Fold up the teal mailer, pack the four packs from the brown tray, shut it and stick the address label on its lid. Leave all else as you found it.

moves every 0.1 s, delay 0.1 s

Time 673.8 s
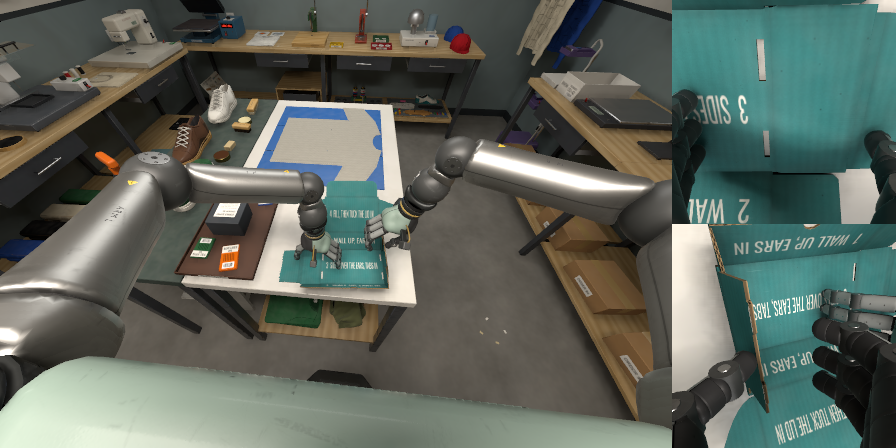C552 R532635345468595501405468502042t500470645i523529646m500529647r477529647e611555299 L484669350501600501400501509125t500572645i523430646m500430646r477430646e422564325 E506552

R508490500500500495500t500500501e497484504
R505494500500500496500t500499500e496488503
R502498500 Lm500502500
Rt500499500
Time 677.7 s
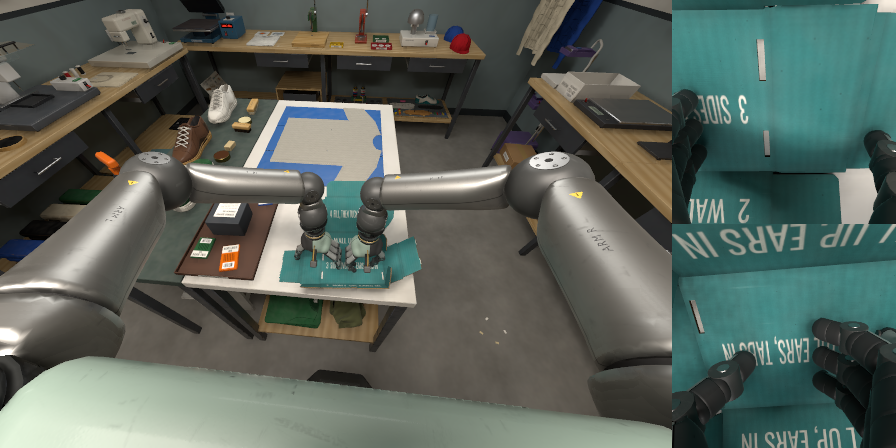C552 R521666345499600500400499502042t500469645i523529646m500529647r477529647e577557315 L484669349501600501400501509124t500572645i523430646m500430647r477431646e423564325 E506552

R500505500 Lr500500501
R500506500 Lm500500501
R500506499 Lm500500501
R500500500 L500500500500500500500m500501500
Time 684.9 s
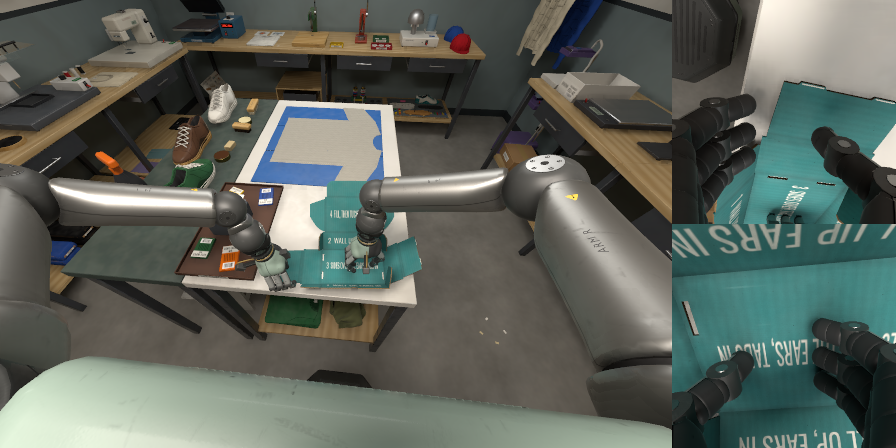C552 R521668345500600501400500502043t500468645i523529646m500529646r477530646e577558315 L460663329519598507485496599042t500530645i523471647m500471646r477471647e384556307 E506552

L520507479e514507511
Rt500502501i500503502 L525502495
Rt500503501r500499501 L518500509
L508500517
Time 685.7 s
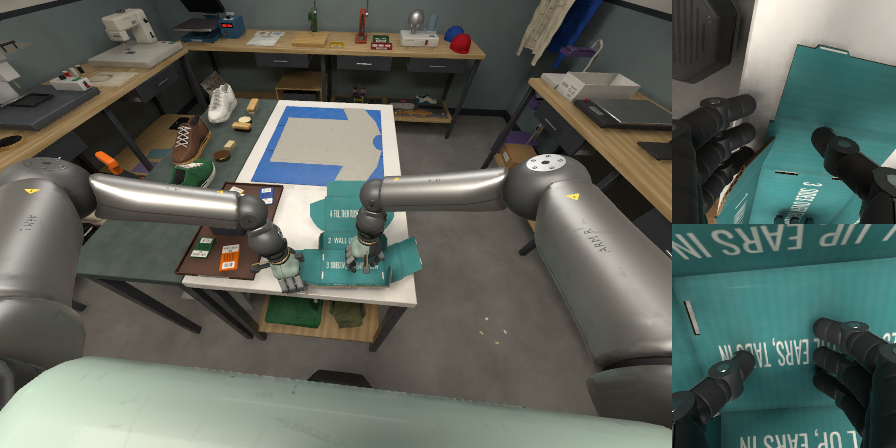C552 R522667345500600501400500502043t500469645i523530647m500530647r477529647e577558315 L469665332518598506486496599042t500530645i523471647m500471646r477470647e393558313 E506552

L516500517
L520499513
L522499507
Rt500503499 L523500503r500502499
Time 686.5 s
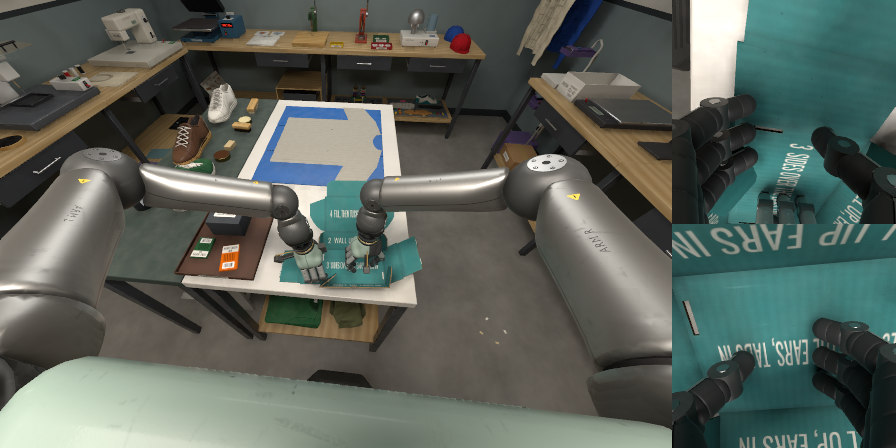C552 R521667345499600500400499502043t500469645i523530647m500529647r477529646e577558315 L485665338518598506486496599042t500530645i523471647m500471646r477473646e407560321 E506552

L513500491r500498500
L508500494
Ri500501501 L500500499
L491499505r500498500
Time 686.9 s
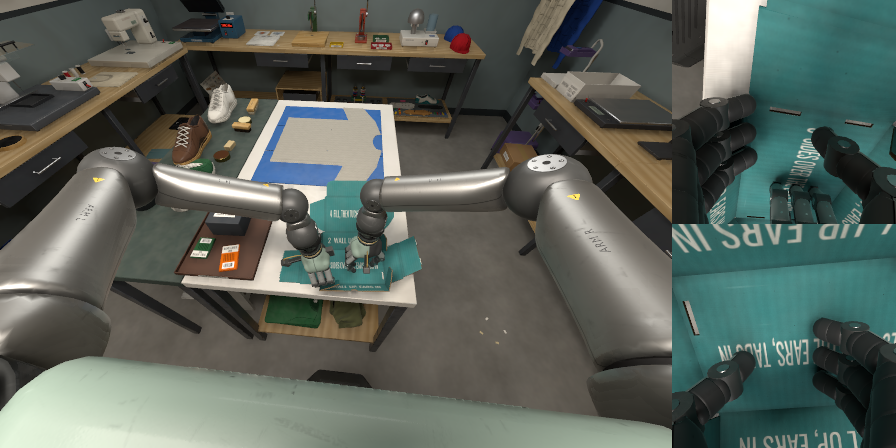C552 R521667345499600501400499502043t500469645i523530647m500530647r477529646e577558315 L489665336518598507486496599041t500530645i523471647m500471646r477472646e412560322 E506552

L485494508
L485487508
L487478506r500498501
Rt500503500r500500501 L490473503r500499500
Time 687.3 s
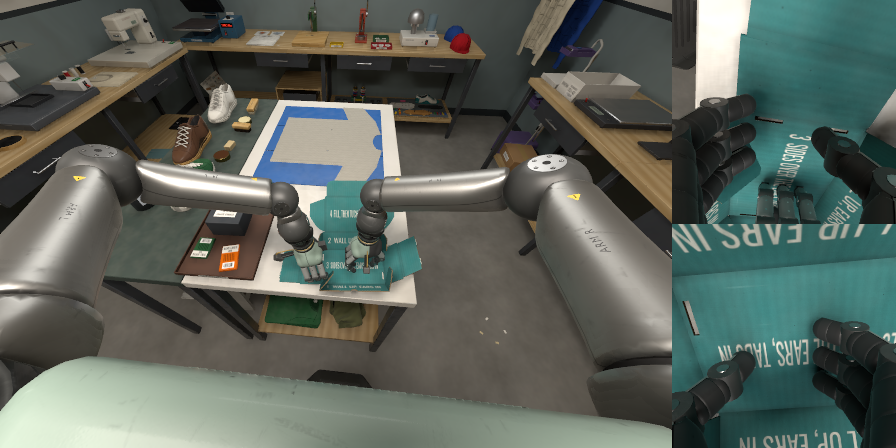C552 R521667345499600501400499502043t500469645i523530646m500530646r477529646e577558315 L484661339518598507486496599042t500530645i523471647m500471646r477471646e407558321 E506552

L492472502r500501500
L491475502500500499500r500501500
L487487505499502491500
L481500507499505482500
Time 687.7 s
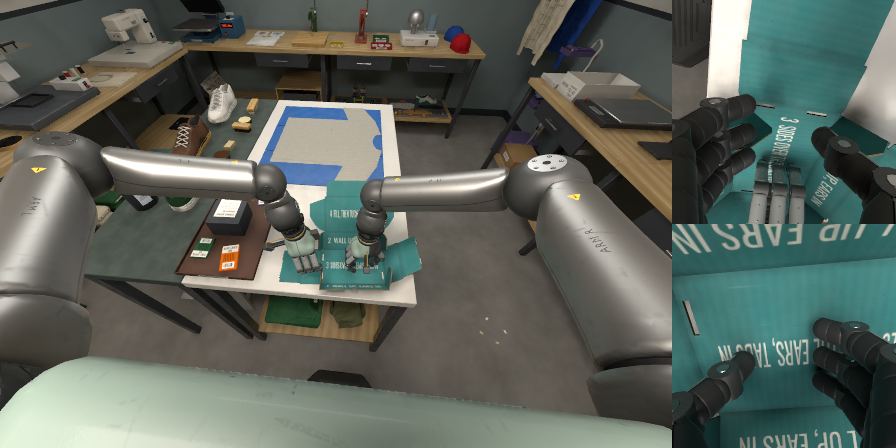C552 R521667345499600501400499502043t500469645i523530647m500530647r477529647e577558315 L479650340520598507486496599042t500530645i523471647m500471646r477471647e401552319 E506552

L476506509499506477500
Rt500502501i500500501 L475506510500506476500e457511463
Rr500501500 L478506510500506477500
L482505509500505479500
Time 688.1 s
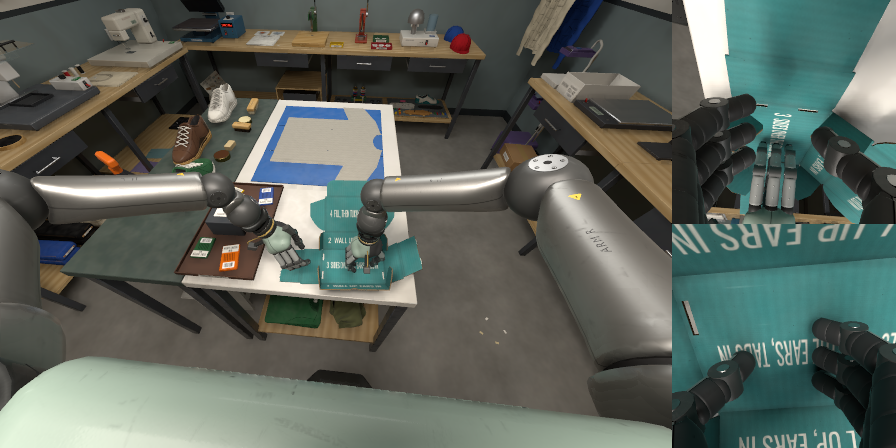C552 R522667345499600501400499502042t500469645i523529647m500529647r477529647e578557315 L470651344551586503494500600042t500530645i523471647m500471646r477471647e382556304 E506552

L486504508500504483500
L489503505500503488500
Rt500502500r500502500 L494502502500502493500
hold
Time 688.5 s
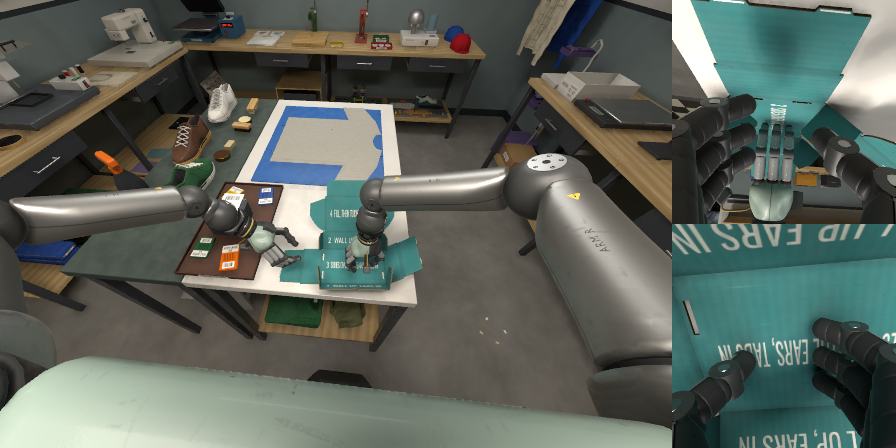C552 R522667345500600501400500502042t500469645i523530647m500529647r477529647e577557315 L464653347569572499500501600042t500530645i523471647m500471646r477471647e375560296 E506552

Rm500502501
hold
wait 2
Rr500499500 L501500501
Rt500502499 L502500502
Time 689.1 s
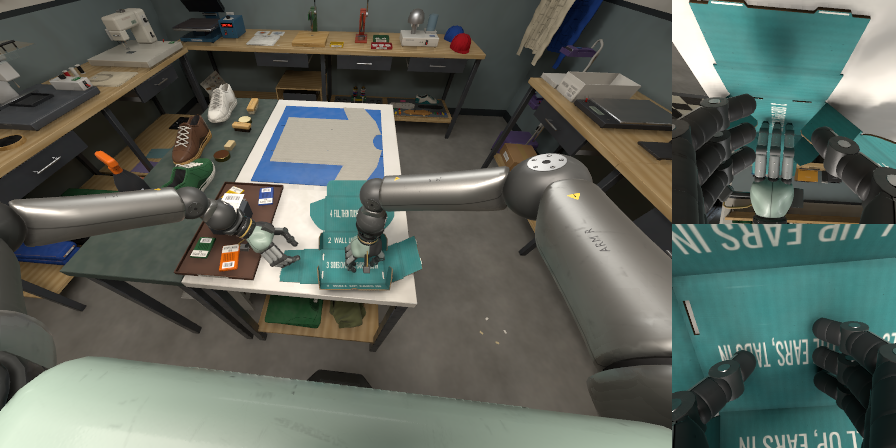C552 R522667345500600501400500502042t500469645i523530647m500529647r477530647e577557315 L464653347570572499501500600042t500530645i523471647m500471646r477471647e374560296 E506552

L502500502
hold
Rt500502500m500503501
hold
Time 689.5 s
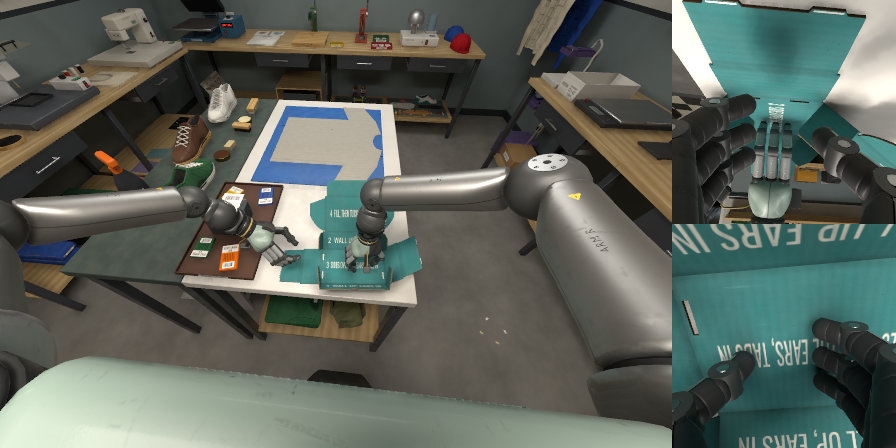C552 R522667345499600500400499502042t500469645i523529647m500529647r477530646e578558315 L464653348570572499501500600042t500530645i523471647m500471646r477471647e375560296 E506552

hold
Lt500510502i500491502m500491502r500491502
Lt500534501i500469501m500467501r500469501
Lt500557490i500447493m500443492r500447493
Lt500561480i500441483m500446487r500441483
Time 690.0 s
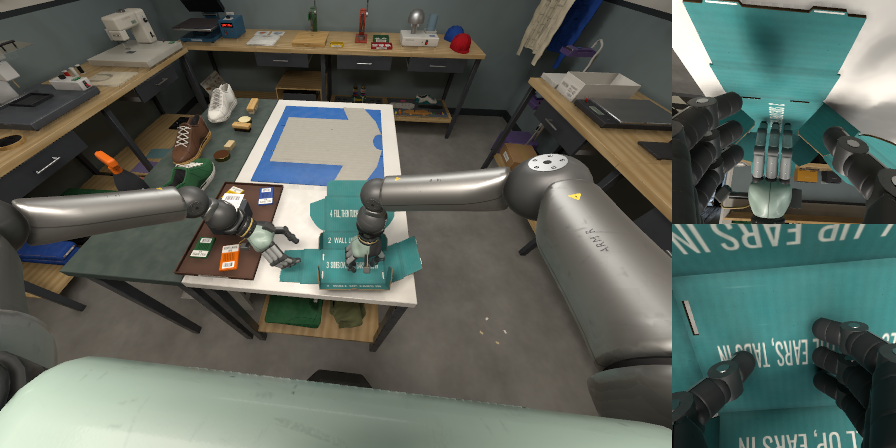C552 R522667345499600500400499502042t500469645i523529647m500529647r477530646e578558315 L464653348570572499501500600062t500540647i523461649m500460649r477461649e375560296 E506552

Li500456481m500458481
Ri500501501m500504501 Lt500525484i500475485m500477485r500475485
Lt500512491m500488491
Lt500505496
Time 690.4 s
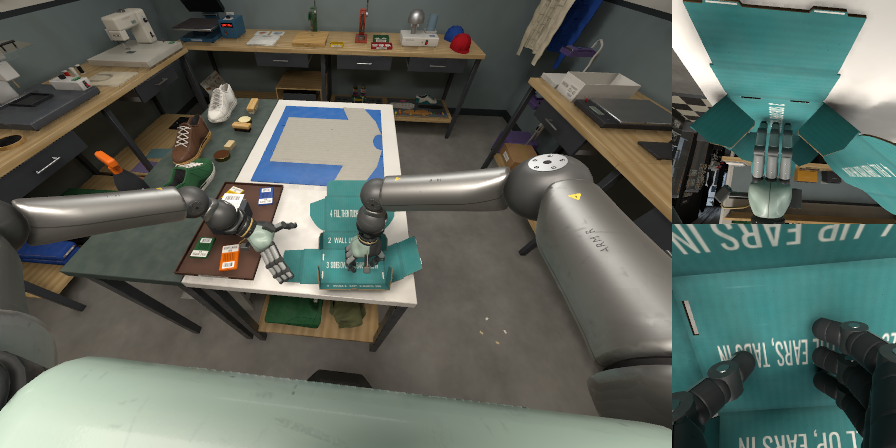C552 R522667345499600501400499502042t500469645i523529647m500529647r477530646e578558315 L464653348570572499501500600126t500596631i523400630m500401631r477401631e375560296 E506552

Rr500499501 Lt500507494
Lt500504496
L502500500t500501498i500501500m500501500r500501500
L503504500498503500500i500501500
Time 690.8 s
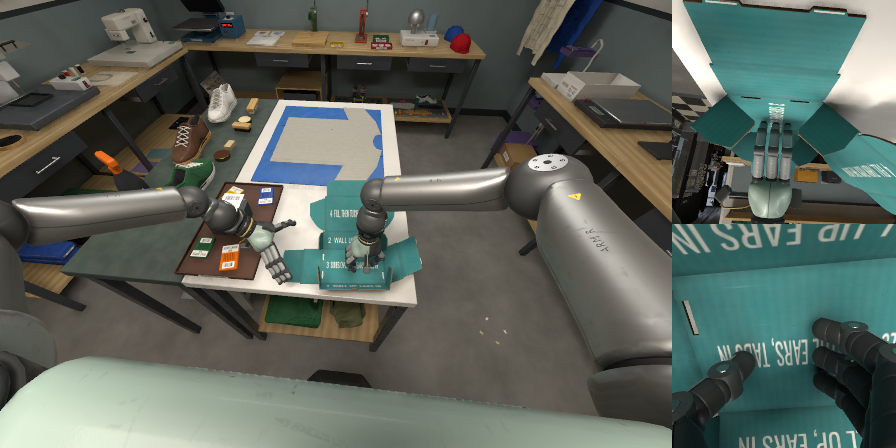C552 R522667345499600501400499502042t500469645i523529647m500529647r477530647e578558315 L464653348570572499501500600126t500602626i523399629m500398629r477398629e375560296 E506552

Rr500499500 L503508501496507500500i500499500
L505512502495511499500r500498499
L506515503494512499500t500501500m500497498
L506518503493514500500
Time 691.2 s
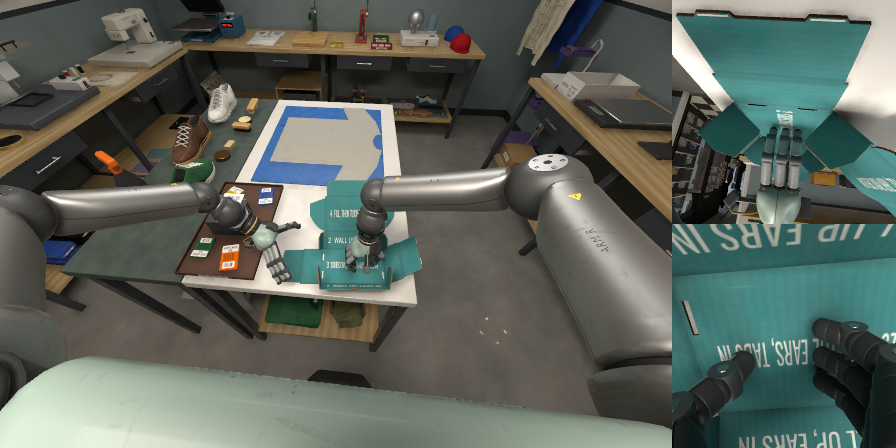C552 R522667345499600501400499502043t500469645i523529647m500529647r477530647e578558315 L465656348570571489510505599126t500601626i523398629m500402631r477401631e380562302 E506552

Rm500504500 L508518503492515500500i500501500
Ri500502500 L516515503494513500500
L523512501496508500500
Ri500502501m500503501 L529508499498504500500
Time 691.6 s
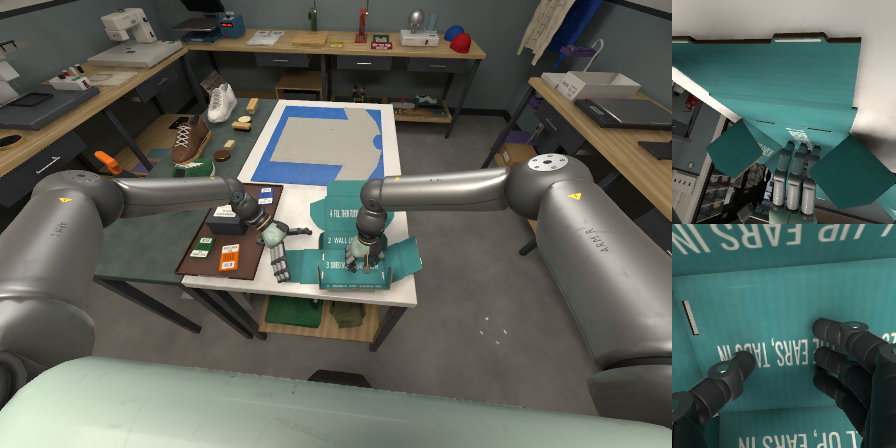C552 R521667345499600501400499502044t500469645i523530646m500531646r477530646e578557314 L471665349565568466532516593126t500602625i523399630m500399630r477398629e397565314 E506552

L531504497
L528500492503498499500
Rm500502501r500498501 L524499484506495498500
L517499481509492497500
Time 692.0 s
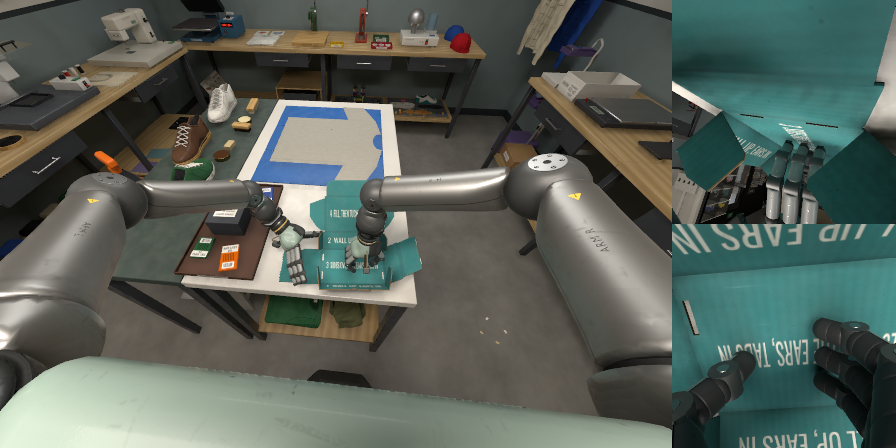C552 R521667344499600501400499502044t500469645i523530646m500531646r477530646e577557314 L482666347566568467532514594126t500602625i523400630m500399629r477399629e403569317 E506552

Rt500501501 L515500480511490496500t500499501
Rm500502501 L515500485509488498500
Rm500502501 L516500490505488499500t500498502
Rt500502500r500499500 L514499493503490499500t500497503
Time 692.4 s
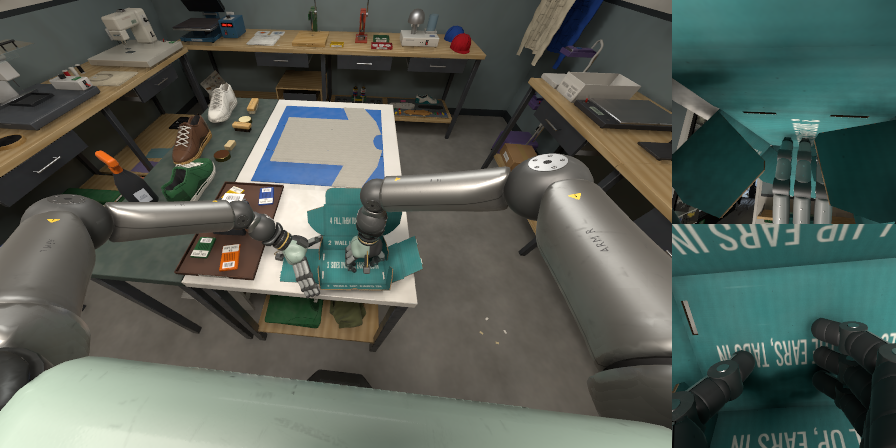C552 R522667345500600501400500502044t500468645i523529646m500530647r477529647e578557315 L488666342572568486518502598126t500603624i523400630m500399629r477399629e391572308 E506552

L512499495502493500500
Ri500503501 L509499497501497500500
Lt500496503
Rm500501501
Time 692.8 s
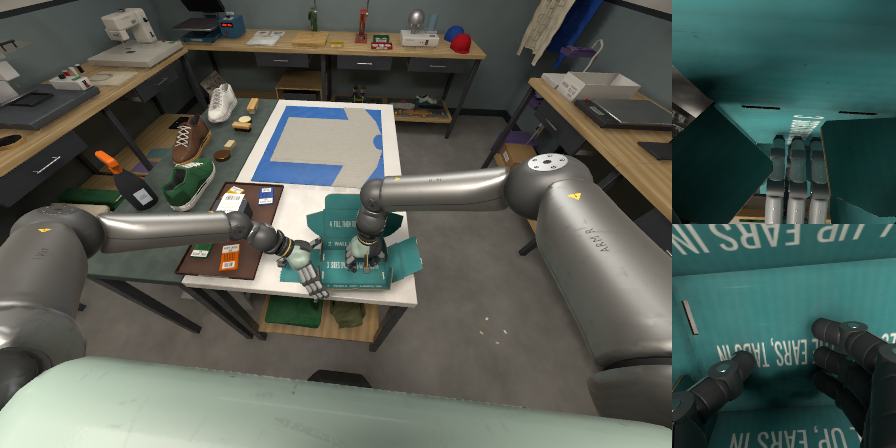C552 R522667345500600501400500502044t500468645i523529646m500530647r477529647e578557315 L491667341573568498503499600126t500603624i523400630m500399629r477398629e387575304 E506552

Rt500503500 Lt500496503
Li500502501m500502501r500501501
L505498498t500495505i500506504m500506504r500506503
Ri500504501 L504498499501502499500t500492508i500509506m500509506r500510506
Rr500499500 L504497501t500489510i500511507m500511507r500507504
L504497501500502499500t500501499i500511508m500512508r500496498
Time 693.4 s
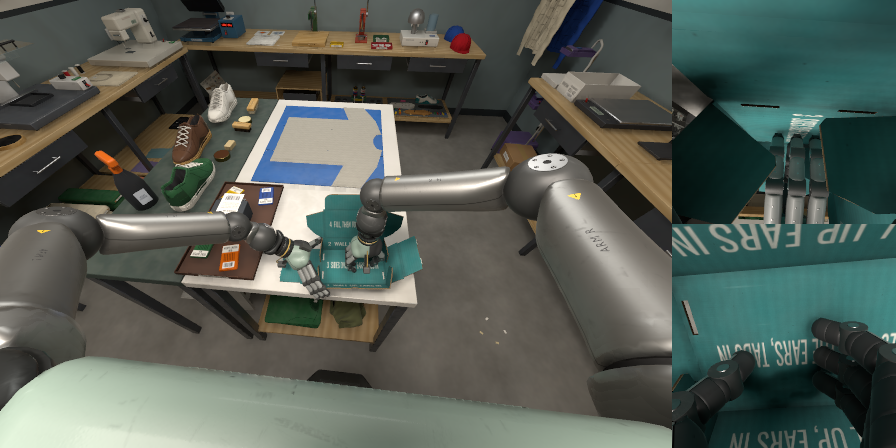C552 R522667345500600501400500502044t500469645i523529646m500530647r477529647e578557315 L491666341574567498503499600126t500601627i523406634m500406634r477404632e387575304 E506552

Rr500499500 L505498501i500509506m500510506
Rr500499500 L505498501501502499500i500510506m500495496
Rm500500501r500499500 L504497502i500510506r500499499
Rr500499500 L503497502501501499500i500511506m500493495r500499499
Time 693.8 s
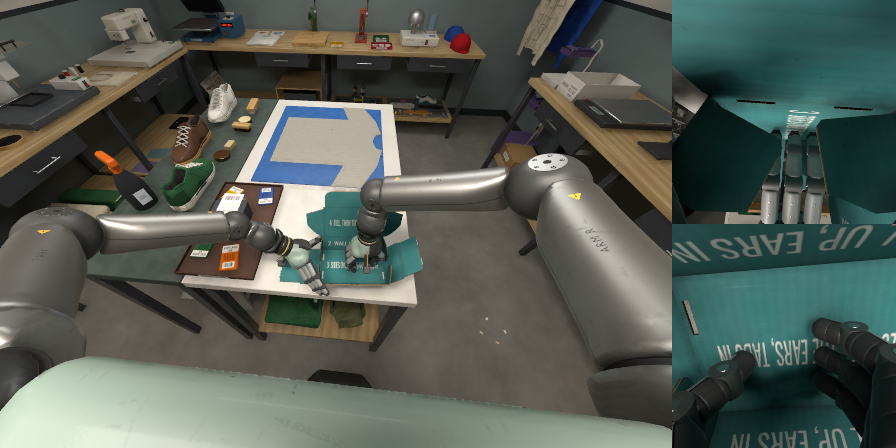C552 R522667345500600501400500502044t500469645i523529647m500530647r477529647e578557315 L491666342575566498503500600126t500602625i523418642m500410637r477399630e387575304 E506552

L503497502i500511504
L502497502501501499500t500492506i500503501m500508505r500503502
L502497503501501499500t500483512i500507502m500514508r500508506
L502497503501500499500t500475516i500512504m500519510r500513509
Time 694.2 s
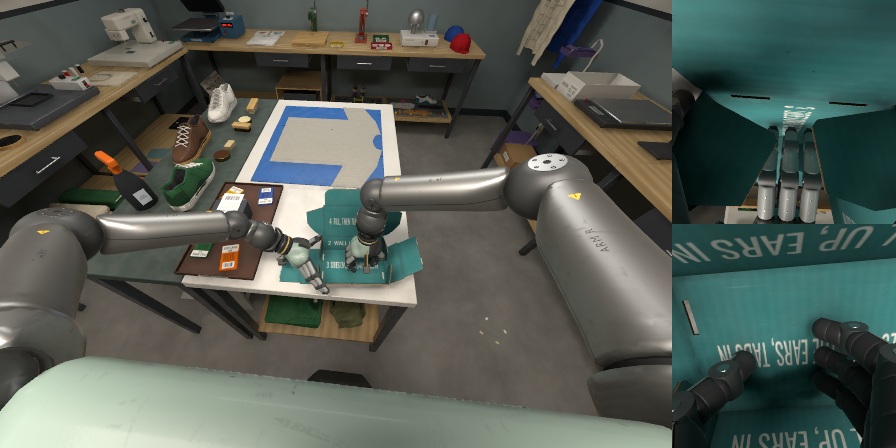C552 R522667345500600501400500502044t500469645i523529647m500531647r477529647e578557315 L491665343576565498503500600126t500600627i523427646m500409635r477400630e387575304 E506552

Rm500499500 L502497502501500499500t500481511i500510503m500513506r500509506
Rt500502499i500504501 L503498501500501499500t500484509i500514504m500509505r500509505
L503498502500501499500t500482510i500521504m500510506r500514506
Rm500498501r500499500 L503498503500501499500t500483509i500523503m500509505r500513505e504499503
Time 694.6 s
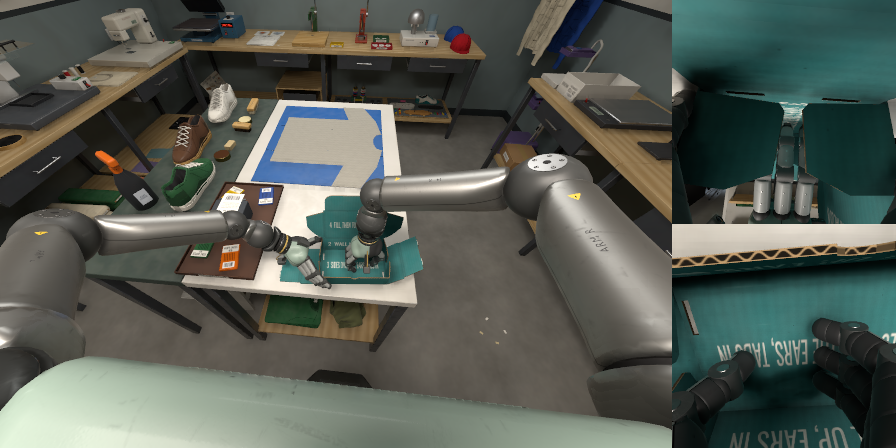C552 R522667345500600501400500502044t500469645i523529646m500530646r477529647e578558315 L490664344577563499501500600126t500584637i523431648m500423643r477412638e386576303 E506552

Rr500500501 L503497503500501498500t500486507i500523503m500513505r500511504e504498504
Rt500502500i500505502r500501500 L503497504t500486506i500525502m500513504r500508503
Lt500482507i500530501m500515504r500510505
Lt500481507i500532501m500514504r500510505
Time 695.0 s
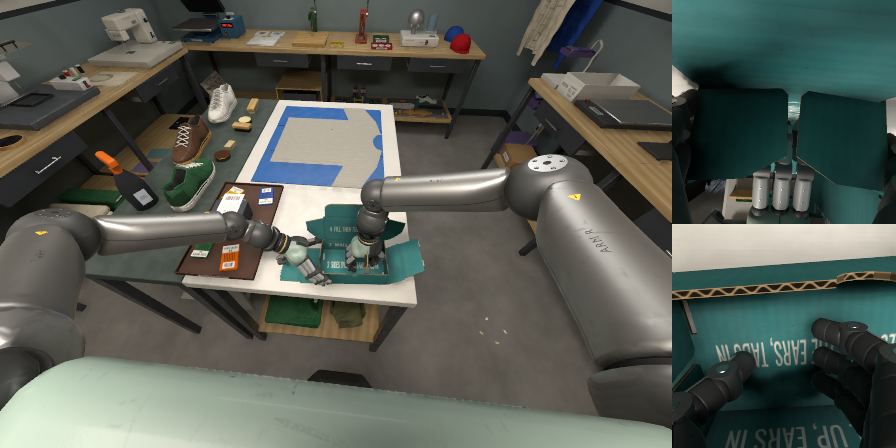C552 R522667345499600501400499502043t500469644i523529646m500529646r477528646e578558315 L490664344579562499501500600126t500578642i523434648m500433648r477426644e386575303 E506552

Li500533500m500515503r500508504
Rt500502501i500506502 Lt500484506i500526501r500504502
Lt500489505i500522502m500511503r500498500
R502506495 Lt500493504i500518502m500506502r500495499
R501501495 Lt500495503i500516502m500504502r500494498
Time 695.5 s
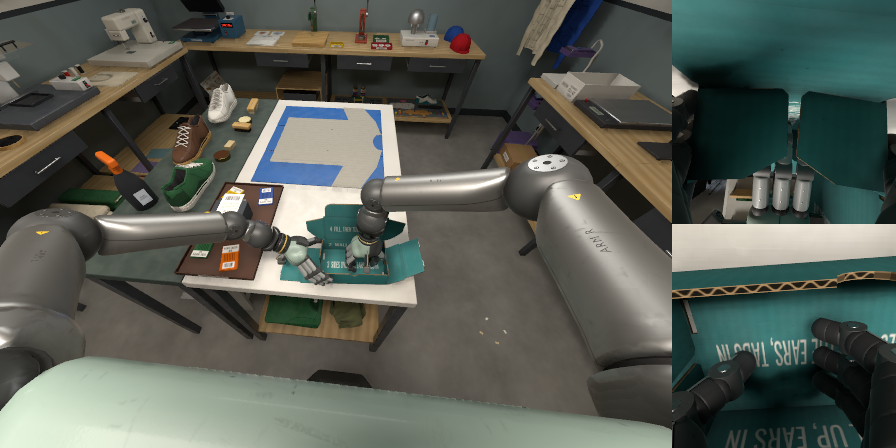C552 R522667345499600501400499502042t500469645i523529647m500530647r477529646e578558315 L490664344579561499501500600126t500581641i523434647m500433648r477430647e386575303 E506552

R501491495t500501500 Lt500495503i500514502m500504502
R501480497t500499500i500505501 Lt500495503i500513502m500504501r500496498
R500468499i500499499m500501499 Lt500489506i500519501m500507499r500504502
R501461498i500496498 Lt500488506
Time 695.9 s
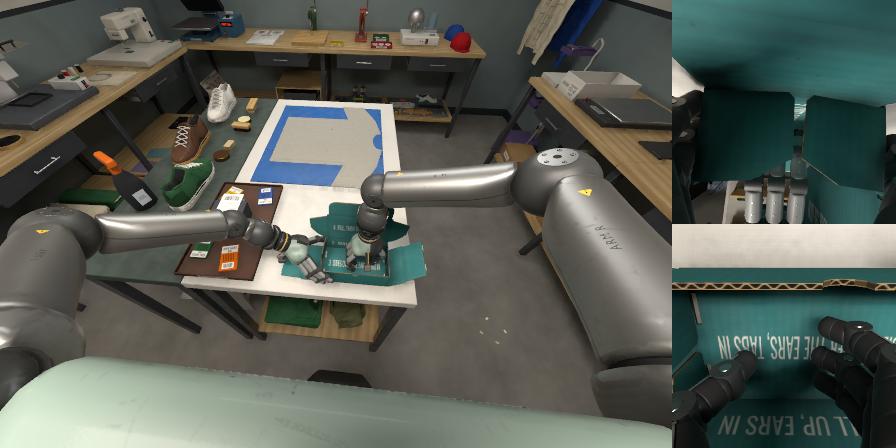C552 R522662343500600500400500502041t500470645i523534648m500529647r477529646e579555314 L491663344579561498502500600126t500583641i523437647m500435649r477425645e386575303 E506552

R505456499e508471498
R513457499 Li500515501
R529468499500501502500 Lt500488505i500514501m500505501
R545482498499501503500i500499500 Lt500489505r500499500
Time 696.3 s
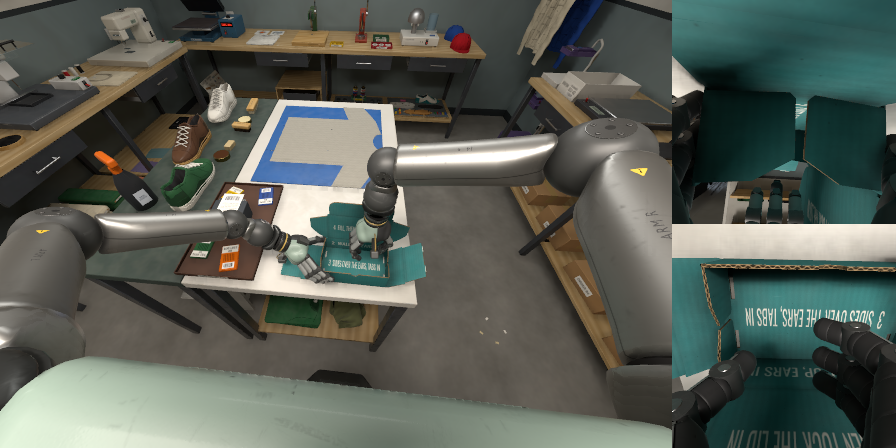C552 R525644344500600501400500502042t500469645i523530646m500529646r477529646e584544313 L491663344579562498502500600126t500583641i523438646m500436647r477430648e387575303 E506552

R553490497499500504500 Li500513501m500505501
R554493497500500504500 Lt500491504m500504501
R552497497500500505500e543498473 Lr500499500
R551500497500500507500e543499469 Li500512502m500503501
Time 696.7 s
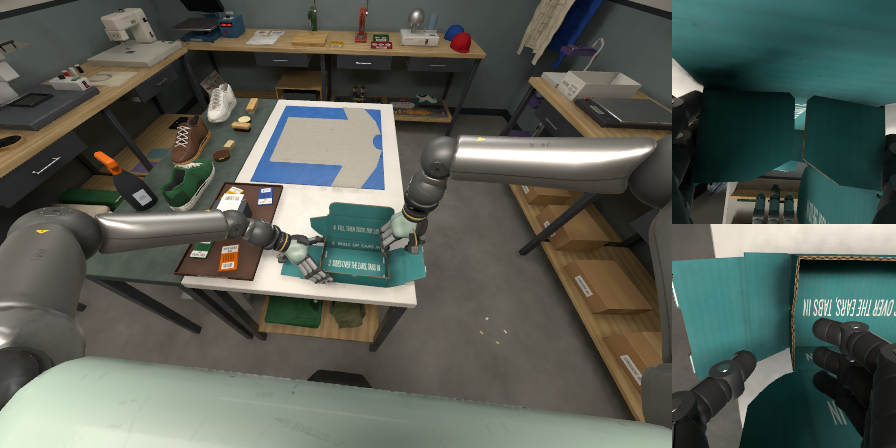C552 R544640343494600500400494502042t500469645i523530646m500529646r477529646e604541303 L490663344579562498502500600126t500583641i523437646m500436647r477429647e386575303 E506552

R552501498500500507500 Lr500499500
R552502498500500509500
R545507498500500514500
R538512498500501519500 Lm500504501
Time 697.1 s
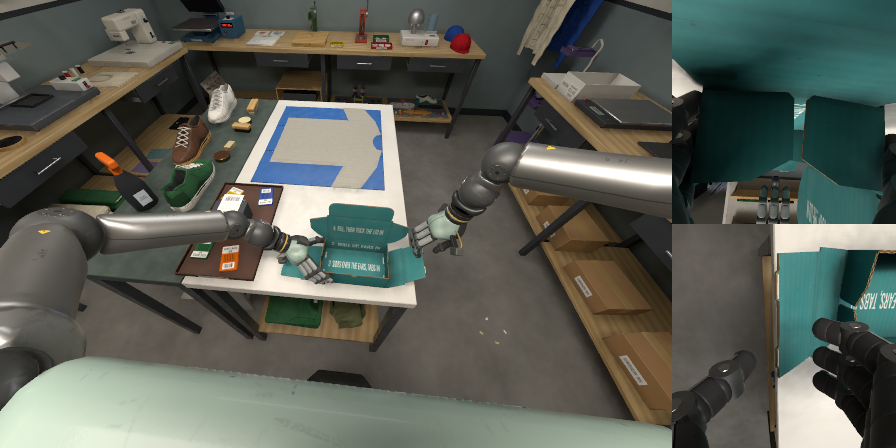C552 R569641342480598500402480502042t500469645i523530646m500529646r477529646e622542289 L490664345579562498502500600126t500582641i523437646m500435647r477427647e386575303 E506552

R525517498501501521500
R513521499501500520500
R506522498501500514500
R503520499501500507500
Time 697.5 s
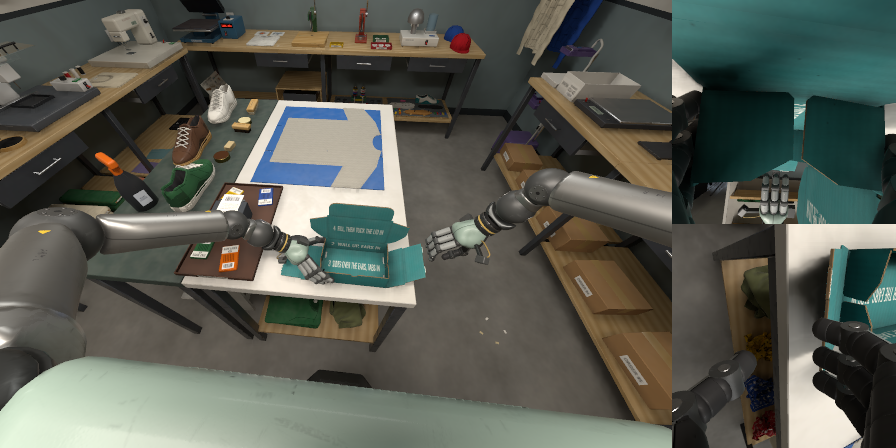C552 R577649342453588501412453502042t500469645i523529646m500530646r477529646e631550277 L490664345579562498502500600126t500582641i523437646m500435647r477427647e386575303 E506552

R501512499500500503500
R499504499500500501500
hold
R499499498
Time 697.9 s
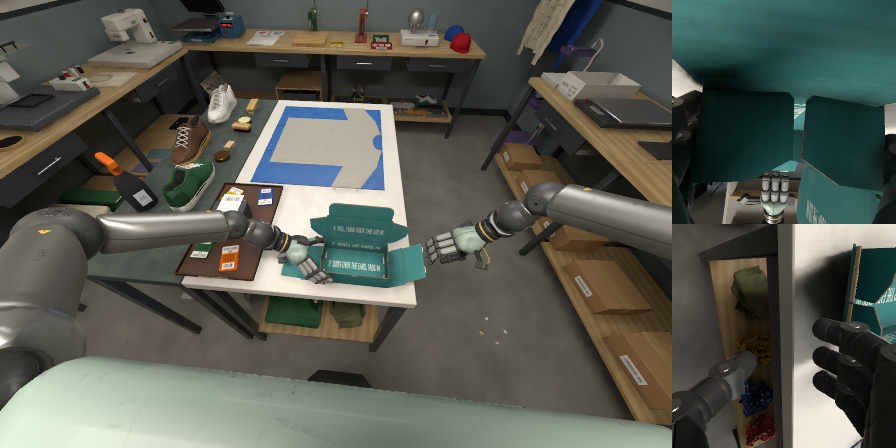C552 R578654342449586501414449502042t500469645i523529646m500530646r477529646e631554276 L490664345579562498502500600126t500582641i523437646m500435647r477427647e386575303 E506552

R499499497
R500502492500503500500
R499506486500506500500
R491508486500506500500
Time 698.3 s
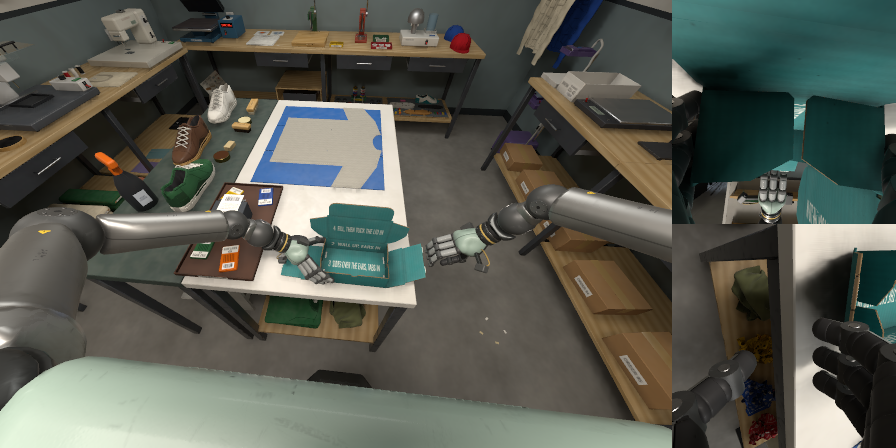C552 R578655340449586503414449505042t500469645i523529646m500530646r477529646e632555274 L490664345579562498502500600126t500582641i523437646m500435647r477427647e386575303 E506552

R483507491500505500500e500502498
R478499496
R473492499500500501500
R470490501500499501500i500502501r500502501
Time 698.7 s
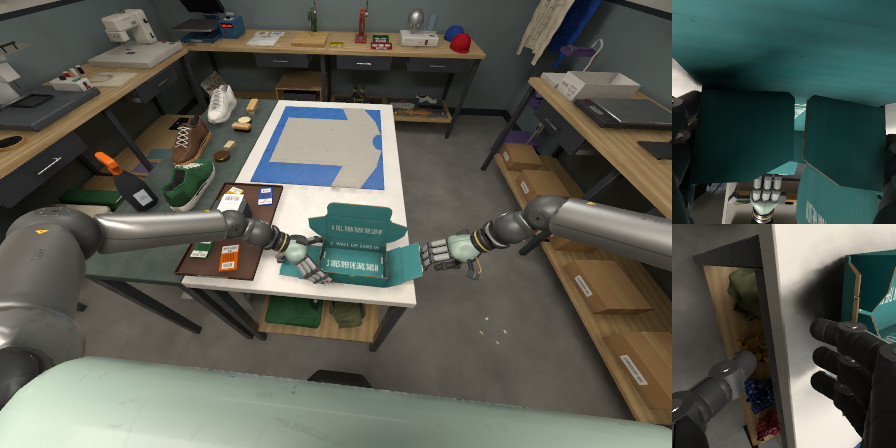C552 R572654338448585506415448510042t500469645i523528646m500530646r477527646e634555272 L489664345578562499502500600126t500582641i523437646m500435647r477427647e386575303 E506552

R469491501500499501500r500503501 L504500499
R470491502i500502501
R473486503i500501500
R472487502i500499500
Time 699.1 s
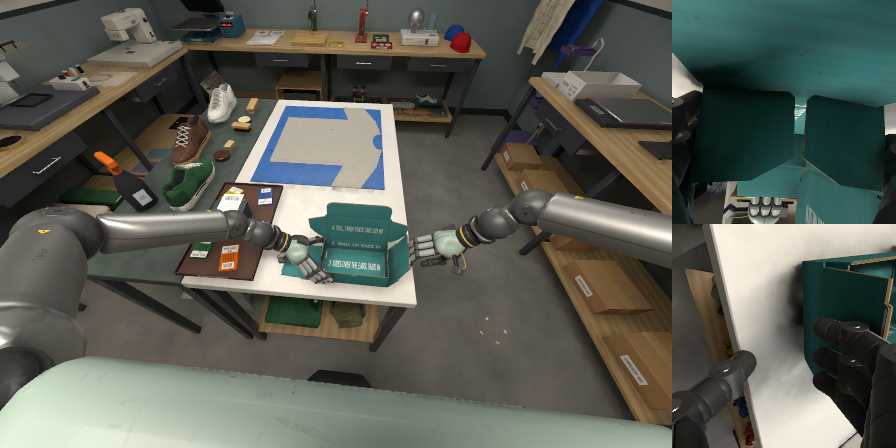C552 R560650338446584506416446509042t500469645i523530647m500529646r477529647e632555274 L490664345579562498502500600126t500582641i523437646m500435647r477427647e386575303 E506552

R470491501500500500500r500501500
R469496502
R470501503500500499500e485502522
R471507503500500496500e482500523 Lr500503501
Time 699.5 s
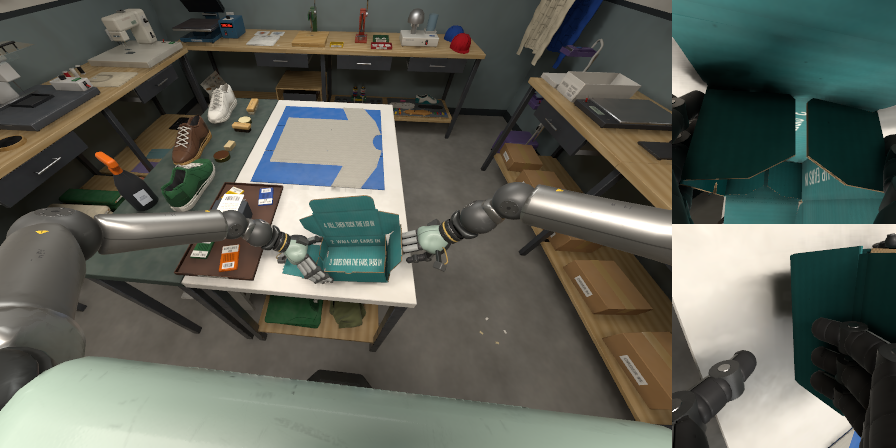C552 R548647340446584506417446510041t500469645i523529647m500528646r477527646e629555280 L490664345579562499501500600126t500583640i523438646m500434647r477426647e386575303 E506552

R473513502500499494500m500502501r500504501
R476517500499499492500i500502500r500506501 Lr500505501
R479519499499499491500i500505501m500507502r500510502 L510497497502502499500t500487507i500510501m500503501r500501500
R483514500499498493500i500507501m500509502r500513502 Li500509501
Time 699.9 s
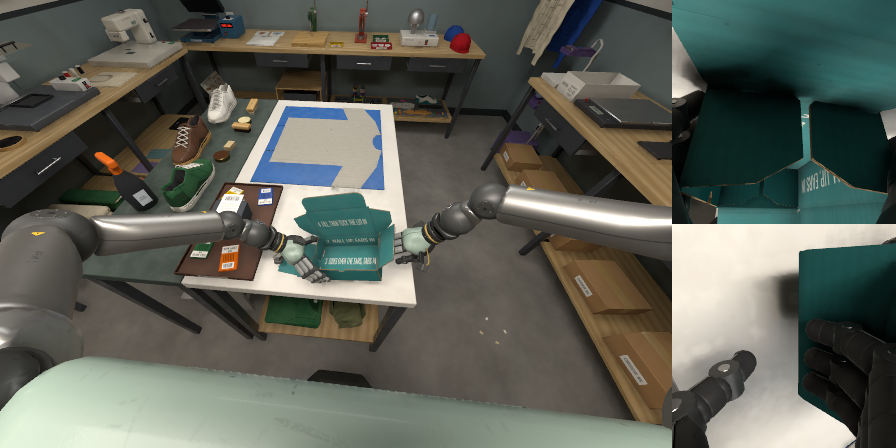C552 R542652341452588507413452511036t500469645i523525646m500523646r477521645e624556287 L487665346578562500498502600126t500587638i523439646m500435647r477428647e385575302 E506552

R486508500m500511502r500516502 Lt500485508i500508501
Ri500507501m500512502r500518502 Lt500483509
Ri500507501m500513502r500520502 Lt500480510i500510501m500505501r500501501
R488502500499498496500t500502500i500502501m500504502r500508503 Lt500479511m500506501r500502501
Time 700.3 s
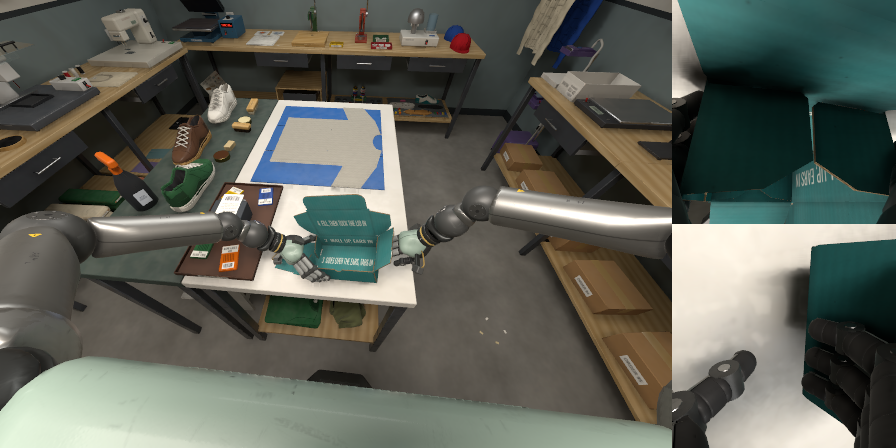C552 R541655341454589506412454511037t500469645i523527646m500524646r477520645e622558288 L486665346578562502496502600126t500590637i523439646m500434647r477427647e384575301 E506552

R486505500499498493500t500506500i500496501m500497501r500500502 Lt500478511i500511501
R485508501498498489500i500496500m500496500r500498501 L516495493m500506501r500503501
R486510501498498487500t500506500i500496500m500496500r500498501
R487510501498499487500t500506500i500497501m500497501r500499502
